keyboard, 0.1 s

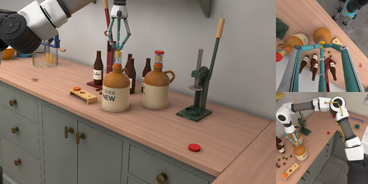R -81 282 1457, 0 100 0, -89 0 45, 6, tips 0 -11 198, 7 5 198, -8 5 198. Camera 598, 2 33 95, 100 -7 0

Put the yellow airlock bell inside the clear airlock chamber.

> x3
